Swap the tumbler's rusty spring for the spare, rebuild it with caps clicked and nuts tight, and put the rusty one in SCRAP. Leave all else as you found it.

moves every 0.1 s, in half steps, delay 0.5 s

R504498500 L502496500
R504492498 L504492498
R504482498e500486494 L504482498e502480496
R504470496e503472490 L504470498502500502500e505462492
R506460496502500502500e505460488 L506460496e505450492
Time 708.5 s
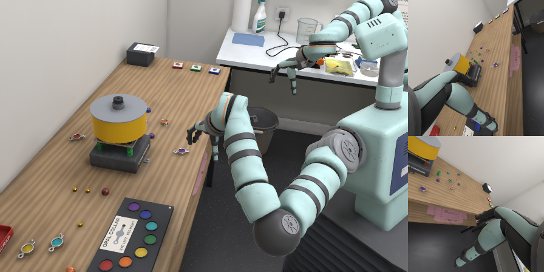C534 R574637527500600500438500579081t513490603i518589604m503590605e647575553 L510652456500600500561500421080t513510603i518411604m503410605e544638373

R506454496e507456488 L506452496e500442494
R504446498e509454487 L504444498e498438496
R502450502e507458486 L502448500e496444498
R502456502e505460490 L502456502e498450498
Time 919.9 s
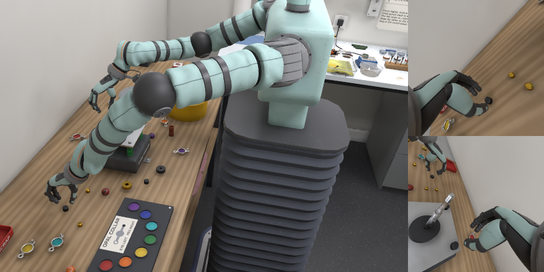C534 R428664522500600500409500460025t513521604i520557605m505558605e507626578 L414693444500600500599500488027t513481604i520441605m505441605e481593421

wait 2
L502510502
L502524502
L502526502
L502520502
L504514502
L502506500
L504502500
hold
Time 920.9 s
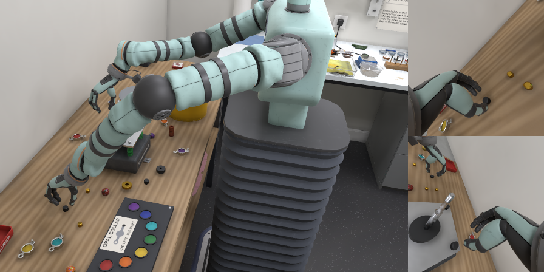C534 R429664522500600500409500460025t513521604i520557605m505558605e507626578 L414696444500600500599500488027t513481604i520441605m505441605e481596422

hold
Lt500498500i500502500m500503500
Lt500495500i500504500m500505500
Lm500505500
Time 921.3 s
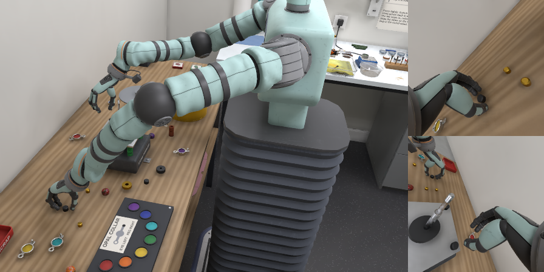C534 R428664522500600500409500460025t513521604i520557605m505558605e507626578 L414700444500600500599500488027t513481604i520441605m505441605e481600423

Lt500496500i500504500m500505500
Lt500497500i500504500m500505500
Lt500497500i500504500m500505500
Lt500496500i500504500m500505500
Lt500496500i500504500m500505500
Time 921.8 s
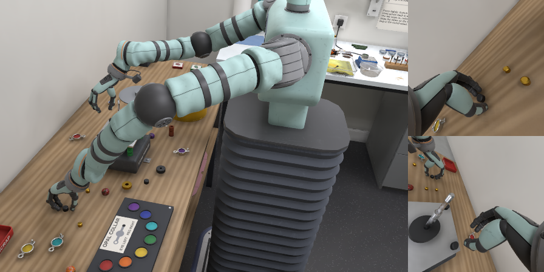C534 R428664522500600500409500460025t513521604i520557605m505558605e507626578 L414701444500600500599500488023t513479604i520443605m505443605e481600423

Lt500501500i500504500m500500499
Lt500498499i499500500m500502499
Lt500493498i499501499m500504498
Lt501488497i499502499m500506498
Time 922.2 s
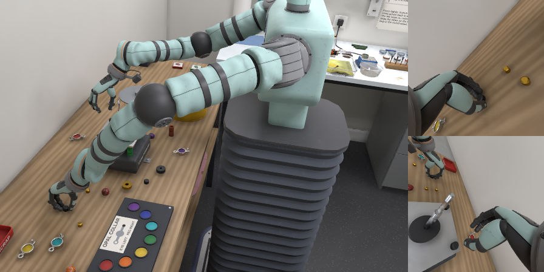C534 R429664522500600500409500460025t513521604i520557605m505558605e507626578 L414701444500600500599500488013t513474604i520448605m505449605e481600423

Lt500491498m500504498
hold
Li499504499m499504498
hold
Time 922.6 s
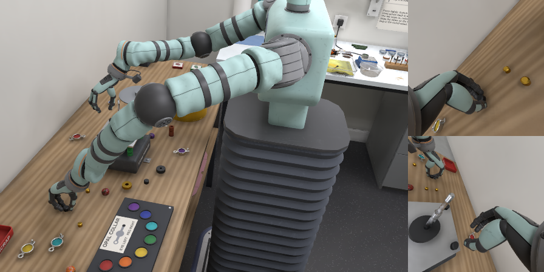C534 R429664522500600500409500460025t513521604i520557605m505558605e507626578 L414701444500600500599500488011t513475605i520451605m505451605e481600423

hold
R517496517 L502484502t500492497
R532496534e517512541 L504468502
R544498551e526516558 L508452503500502500500t500491497i500505498m500505498
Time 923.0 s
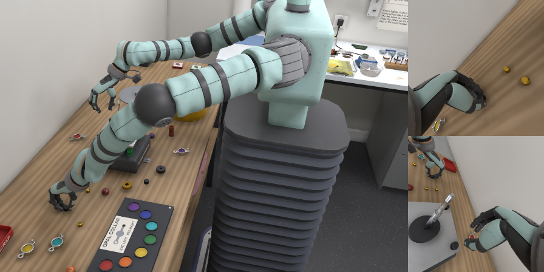C534 R429664522500600500409500460025t513521604i520557605m505558605e507626578 L414701444500600500599500488009t513473604i520450605m506452605e481600423

R554498560 L516438505500506500500
R550498558 L541436515500512500500
R542496549 L564438527500516500500t500490497
R534496535 L579446538500520500500
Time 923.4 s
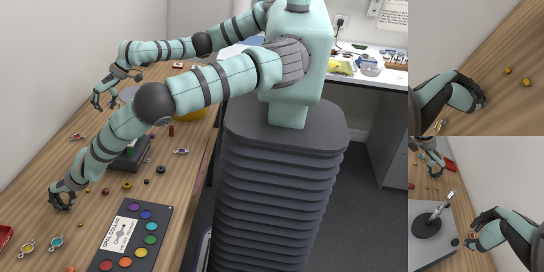C534 R431664524500600500408500460025t513521604i520557605m505558605e508626580 L414699445500600500599500488009t513472604i520450605m505452605e481599423

R524498524 L587454549500522498500e520456471
R515498517 L584462558500520498500e511464487
R509498513 L581466568500520498500
R505498508 L576470578500522498500
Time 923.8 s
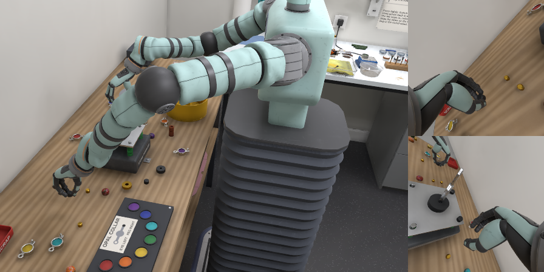C534 R440664537500600500408500460025t513521604i520557605m505558605e515631594 L420686447500600500598500481008t513472604i520450605m505452605e483588417

R504496504 L570472585500522498500
L563476591502522498500
L555480594502522500500e473498544
L545482600500522500500e466496560
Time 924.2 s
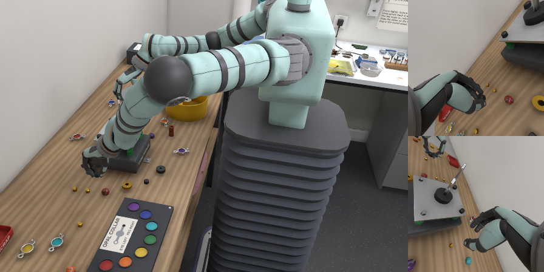C534 R445664541500600500409500460025t513521604i520557605m505558605e520632600 L438677458499600500594500466008t513472604i521450605m505452605e487579409

L534484605500520500500e462496575
L524488606500520500500
L516490605500520500500
L509496599502520498500
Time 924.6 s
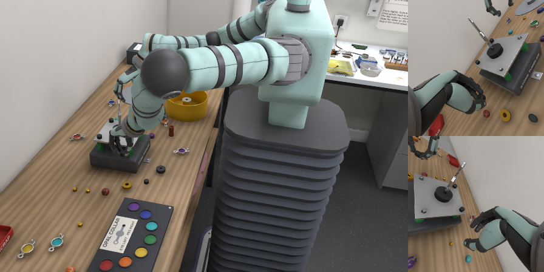C534 R445664542500600500409500460025t513521604i520557605m505558605e520633601 L452672477500600500587500451008t513472604i521450605m505452605e486576412

L502500588502518498500
L495502564500512500500e489502565
L495504542500508502500e493502542
L498508522i498506498e496510522
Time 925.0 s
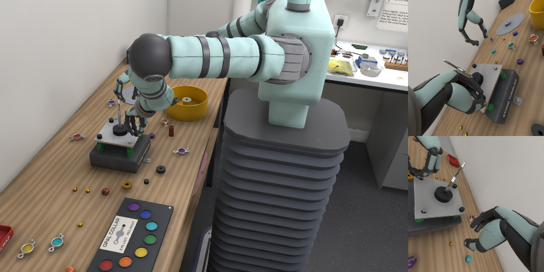C534 R445664542500600500409500460025t513521604i520557605m505558605e520632601 L459669500500600499579500438008t513472604i521450605m505452605e478576428

L499510508502502500500
L500502500
hold
hold
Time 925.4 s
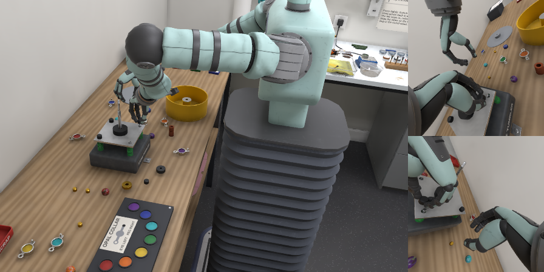C534 R445664542500600500409500460025t513521604i520557605m505558605e521632601 L458670517500600499571499429008t513472604i521450605m505452605e474577444

L502496500
hold
hold
hold
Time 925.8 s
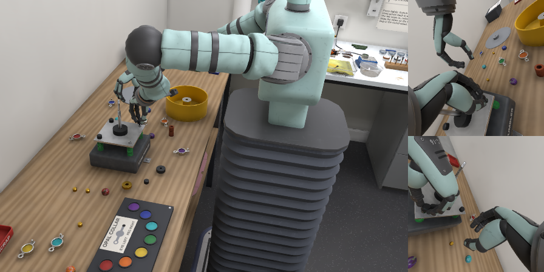C534 R445664542500600500409500460025t513521604i520557605m505558605e520632601 L458672519500600500570500428008t513472604i520450605m505452605e474579447

R500498498 L502498498
hold
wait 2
L502504500
L502510500
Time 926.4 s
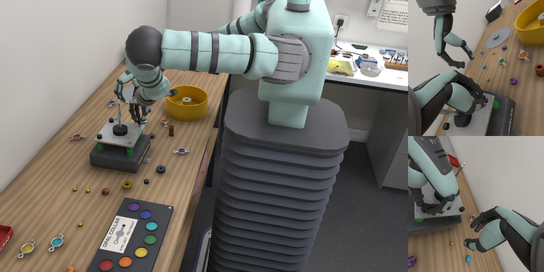C534 R445664542500600500409500460025t513521604i520557605m505558605e520632601 L458672519500600500570500428008t513472604i520450605m505452605e474579447

L502510498
L502508498
L502504500
Lt499490498m500504499
hold
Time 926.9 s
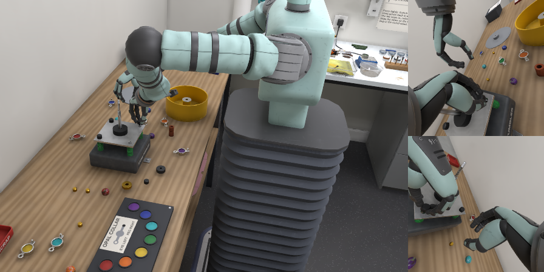C534 R445664542500600500409500460025t513521604i520557605m505558605e520632601 L458673519500600500570500428008t513472604i520450605m505452605e474579446

hold
Lt500492498i500504499m500503499
Lt500498499i500501499m500501499
Lt500501500i500499500m500499500
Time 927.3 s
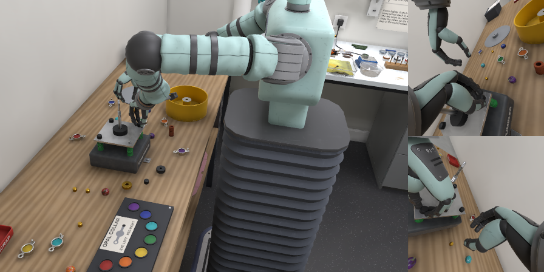C534 R445664542500600500409500460025t513521604i520557605m505558605e520632601 L458675519500600500570500428008t513472604i520450605m505452605e473582446

Lt501501500i499498500
Lt501502500i500498500m500498500
Lt500502500i500497500m500497500
Lt500505499i500495500m500493499
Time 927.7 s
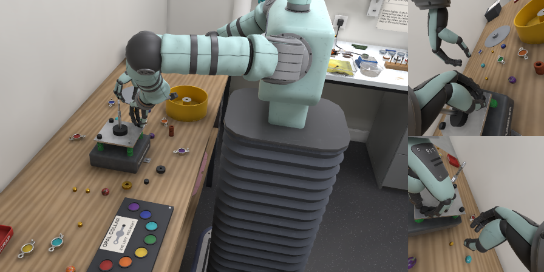C534 R445664542500600500409500460025t513521604i520557605m505558605e520632601 L458675519500600500570500428009t512472605i520450605m505452606e473582446

Lt500504500m500493500
Li500497500m500495500
Li500498500
L502496500
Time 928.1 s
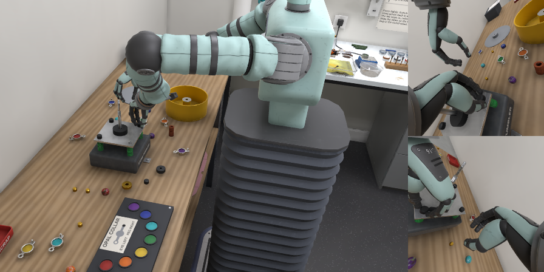C534 R445664542500600500409500460025t513521604i520557605m505558605e520632601 L458675519500600500570500428013t512475605i520448605m505450606e473582446

L502486500
L502476500
L498476504
L491480509
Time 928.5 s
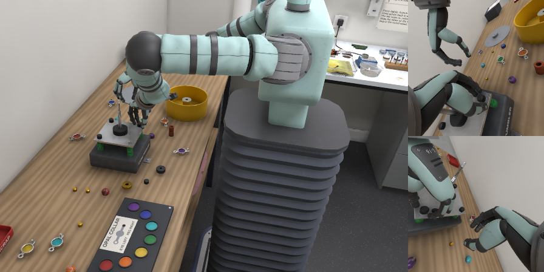C534 R445664542500600500409500460025t513521604i520557605m505558605e520632601 L458675519500600500570500428023t512479605i520443605m505443605e473582446

L485488515
L483498517
L491506511
L500510504
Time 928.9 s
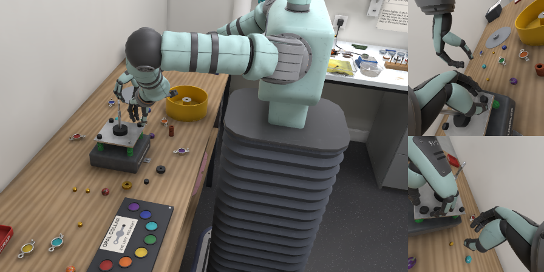C534 R445664542500600500409500460025t513521604i520557605m505558605e520632601 L458672519500600500570500428024t512479605i520443605m505442605e474580446

L502514500
L502514498
L502522496e500518506
R500498500 L500528496
